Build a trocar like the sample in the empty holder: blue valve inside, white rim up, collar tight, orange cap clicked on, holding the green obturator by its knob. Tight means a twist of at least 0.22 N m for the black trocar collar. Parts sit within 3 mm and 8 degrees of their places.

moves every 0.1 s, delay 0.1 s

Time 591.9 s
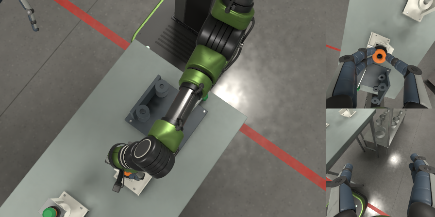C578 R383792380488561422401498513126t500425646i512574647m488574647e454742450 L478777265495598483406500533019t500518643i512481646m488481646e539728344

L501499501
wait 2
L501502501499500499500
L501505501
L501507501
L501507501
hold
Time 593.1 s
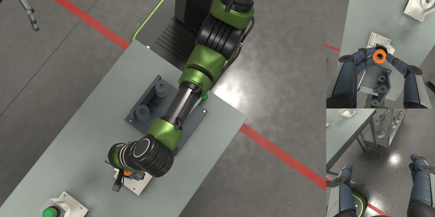C578 R383792380488561422401498513126t500425646i512574647m488574647e454742450 L478779265496598482406502533021t500519644i512481646m488481646e539728345

L501502501500498500500t500502500i500497500m500496501
L502501500503499500500t500503500i500496500m500495501
L502500500506499499500t500506501i500494500m500493501
L502499499510500498500m500492501
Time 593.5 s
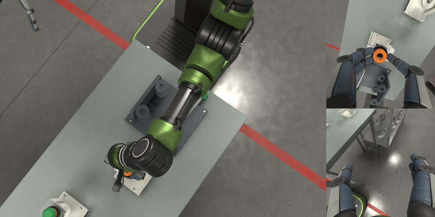C578 R383792380488561422401498513126t500425646i512574647m488574647e454742450 L478780265497599485405502531029t500523644i512476646m488477646e539727344

L501497498511500497500t500504501m500493501
L500496499511500497500t500502501i500499501m500498501
L501496500509500498500
L501497501506500499500m500501500
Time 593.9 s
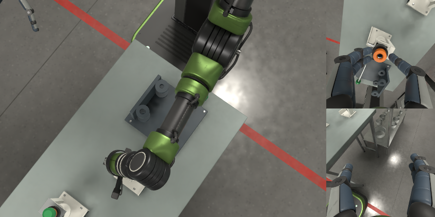C578 R383792379488561422401498513126t500425646i512574647m488574647e454742450 L478779264500600499405500532038t500527645i512473647m488472647e536721337

Lt500501500
hold
hold
hold
L500500500t500498500i500502500m500502500
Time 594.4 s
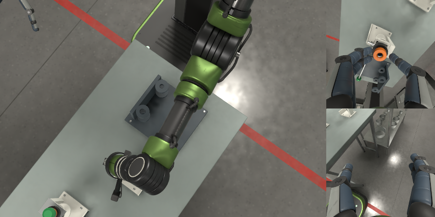C578 R383792380488561422401498513126t500425646i512574647m488574647e454742450 L478779265500600500405500532038t500528645i512473647m488473647e535720336

L500501500t500493498i500506498m500506498
Lt500493500i500506500m500508500
Lt500491500i500505500
Lt500497501i500503501
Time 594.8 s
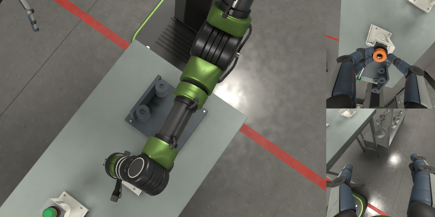C578 R383792380488561422401498513126t500425646i512574647m488574647e454742450 L478779264500600500405500532025t500521645i512479646m488479647e535720335

Lt500496500i500505500m500505500
Lt500495499i500504499m500505499
Lt500484493i500512495m500512495
Lt500475488i500519492m500519492
hold
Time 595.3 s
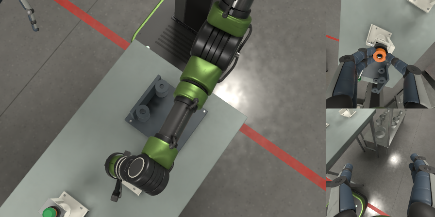C578 R383792380488561422401498513126t500425646i512574647m488574647e454742450 L478779264500600500405500532019t500518644i512481646m488481646e535720335

Lt500477489i500520492m500520492
Lt500476489i500521492m500521492
Lt500476488m500522491
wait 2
L501503500
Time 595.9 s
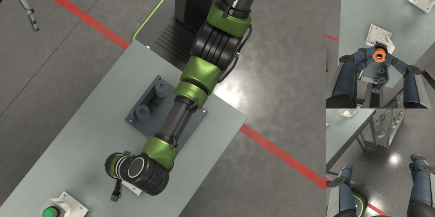C578 R383792380488561422401498513126t500425646i512574647m488574647e454742450 L478779264500600500405500532019t500517644i512481646m488481646e535720335

L501507500
L501509501i500522491
L501512501
L501513501
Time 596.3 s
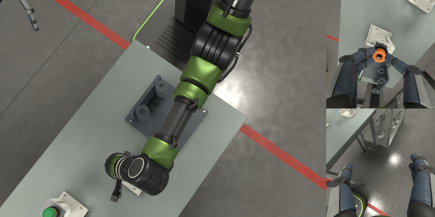C578 R383791380488561422401498513126t500425646i512574647m488574647e454742450 L478780264500600500405500532019t500517644i512481646m488481646e535719335

L501512501t500474487
L501508501
L501503501
L501499501
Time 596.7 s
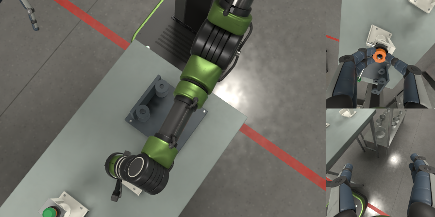C578 R383792380488561422401498513126t500425646i512574647m488574647e454742450 L478780264501600500405501531019t500518644i512482645m488482645e535719335

L501495501
L501495501
hold
hold
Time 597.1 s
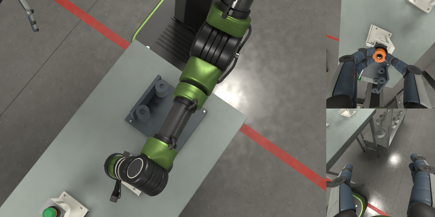C578 R383792379488561422401498513126t500425646i512574647m488574647e454742450 L478779264500600500405500532019t500517644i512481646m488481646e535720335

hold
hold
L501496501499500499500
L500493501
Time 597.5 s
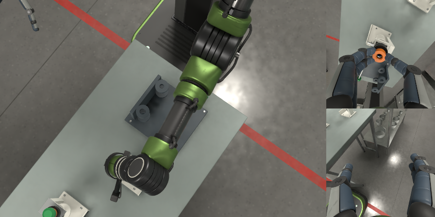C578 R383792380488561422401498513126t500425646i512574647m488574647e454742450 L478779264500600500405500532019t500517644i512481646m488481646e535720335

L500492501499500497500
L500493501499500496500
hold
L500498502499500498500
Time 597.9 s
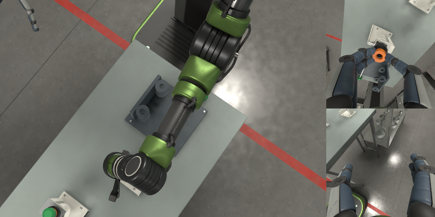C578 R383792380488561422401498513126t500425646i512574647m488574647e454742450 L478776264504600499405504532019t500517644i512481646m488481646e534719335

L501499501
hold
hold
L502503501t500475488i500522491m500523491
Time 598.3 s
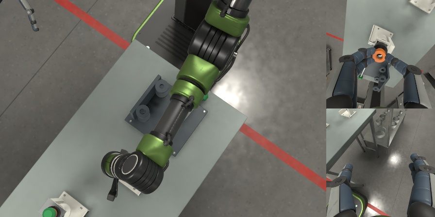C578 R383792380488561422401498513126t500425646i512574647m488574647e454742450 L478776264505600498405505532019t500517644i512481646m488481646e534719336

L502507501
L501511501
L501511501
L501510501
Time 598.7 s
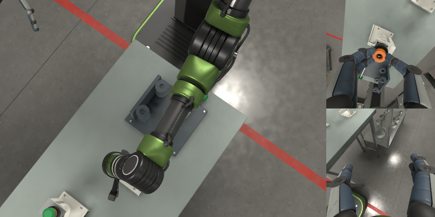C578 R383792380488561422401498513126t500425646i512574647m488574647e454742450 L478780264505600498405505532019t500517644i512481646m488481646e534719336

L501510501
L501513501
L501516501
hold
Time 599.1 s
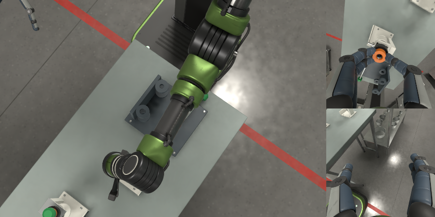C578 R383791380488561422401498513126t500425646i512574647m488574647e454742450 L478780264505600498405506531019t500517644i512481646m488481646e533718335

L501516501
hold
L502516501
hold
L502515501
L502511501
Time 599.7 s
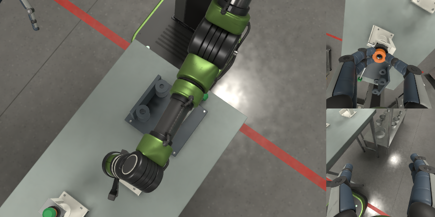C578 R383791380488561422401498513126t500425646i512574647m488574647e454742450 L478780264506600497405506531019t500517644i512481646m488481645e533718335

L502506501
L502501501
L502496501
hold
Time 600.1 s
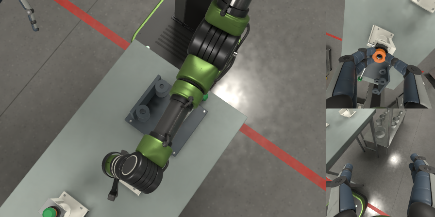C578 R383792379488561422401498513126t500425646i512574647m488574647e454742450 L478780264506600498405506532019t500517644i512481646m488481646e533719335

L502496502
hold
hold
hold
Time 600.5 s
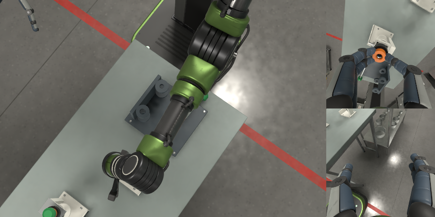C578 R383792380488561422401498513126t500425646i512574647m488574647e454742450 L478779264505600498405505532019t500517644i512481646m488481646e534720336

L501494501
L500488500
L500481500501500500500
L500477501
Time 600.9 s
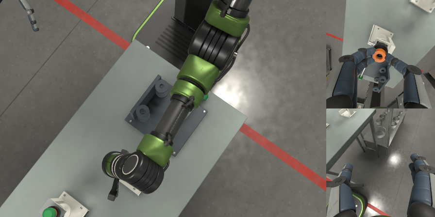C578 R383792379488561422401498513126t500425646i512574647m488574647e454742450 L478776264505600499405505532019t500517644i512481646m488481646e534719336

L501477501502500499500
L501480501
hold
L501495501
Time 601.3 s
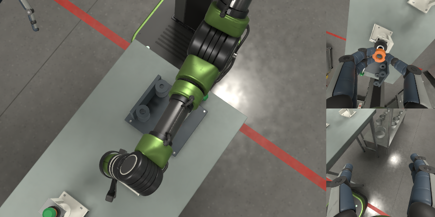C578 R383792380488561422401498513126t500425646i512574647m488574647e454742450 L478769264506600500405506532019t500517644i512481646m488481646e533718335

L501505501
L501513501
L501519501
L501520501
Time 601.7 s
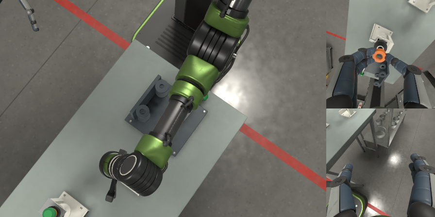C578 R383792380488561422401498513126t500425646i512574647m488574647e454742450 L478773264506600501405506532019t500517644i512481646m488481646e533718335

L501517501
L501514501
L501511501
L501509501
